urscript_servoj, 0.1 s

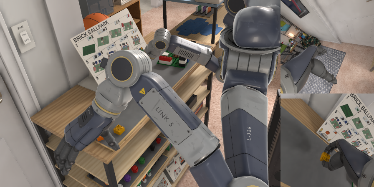R joints 27 10 -35 107 -9 -80 22, 483 -200 83, 1 0 -100, 97 -24 1, 26, tips 15 25 124, 24 65 125, 7 66 125, -9 41 58, -21 40 53. L joints 85 71 -61 119 53 -102 49, 401 411 296, 0 0 -100, -82 -57 0, 96, tips 15 12 123, 21 -106 124, 4 -106 125, -13 -107 122, -28 -104 102. Torso joints 687. Base. Camera 144 747 755, 27 -75 -60, -96 -28 -9
servoj([0.4665, 0.1753, -0.6072, 1.8691, -0.1486, -1.4038, 0.3904]) # right
rq_move(186) # right
set_thumb([0.015, 0.025, 0.124]) # right
set_index([0.024, 0.065, 0.125]) # right
set_middle([0.007, 0.066, 0.125]) # right
set_ring([-0.009, 0.041, 0.058]) # right
set_little([-0.021, 0.040, 0.053]) # right
servoj([1.4892, 1.2384, -1.0668, 2.0794, 0.9196, -1.7787, 0.8488]) # left
rq_move(0) # left
set_thumb([0.015, 0.012, 0.123]) # left
set_index([0.021, -0.106, 0.124]) # left
set_middle([0.004, -0.106, 0.125]) # left
set_ring([-0.013, -0.107, 0.122]) # left
set_little([-0.028, -0.104, 0.102]) # left
set_torso([0.687])
set_base([0.000, 0.000, 0.0000])

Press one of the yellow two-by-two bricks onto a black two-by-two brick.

servoj([0.5854, 0.1192, -0.5226, 1.9642, -0.0587, -1.4229, 0.1819]) # right
rq_move(225) # right
set_thumb([0.017, 0.049, 0.116]) # right
set_index([0.022, 0.052, 0.121]) # right
set_middle([0.005, 0.055, 0.120]) # right
set_ring([-0.010, 0.042, 0.056]) # right
set_little([-0.021, 0.041, 0.051]) # right
servoj([1.4882, 1.2385, -1.0676, 2.0779, 0.9185, -1.7780, 0.8487]) # left
set_base([0.000, 0.000, 0.0001])
